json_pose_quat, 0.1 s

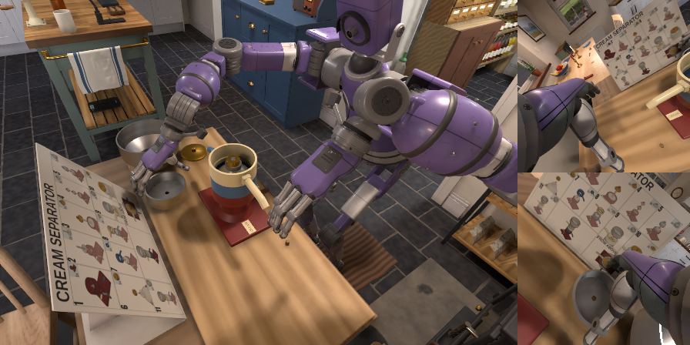R 690 -120 79, 0 0 -100, 98 20 0, 96, tips 15 -29 113, 22 122 114, 4 123 115, -13 123 111. L 523 266 265, 0 0 -100, -100 -7 0, 96, tips 15 26 115, 21 -119 116, 4 -120 117, -12 -120 113. Base. Camera 788 495 667, -41 -60 -69, -84 54 4
{"right": {"position": [0.690, -0.120, 0.079], "rotation": [0.002, 0.634, 0.773, 0.001], "gripper": 0.096, "thumb": [0.015, -0.029, 0.113], "index": [0.022, 0.122, 0.114], "middle": [0.004, 0.123, 0.115], "ring": [-0.013, 0.123, 0.111]}, "left": {"position": [0.523, 0.266, 0.265], "rotation": [0.002, 0.733, -0.680, 0.000], "gripper": 0.096, "thumb": [0.015, 0.026, 0.115], "index": [0.021, -0.119, 0.116], "middle": [0.004, -0.120, 0.117], "ring": [-0.012, -0.120, 0.113]}, "base": [0.000, 0.000, 0.000]}

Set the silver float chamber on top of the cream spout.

{"right": {"position": [0.690, -0.120, 0.075]}, "left": {"thumb": [0.015, 0.025, 0.116], "index": [0.021, -0.120, 0.115], "ring": [-0.012, -0.121, 0.114]}}
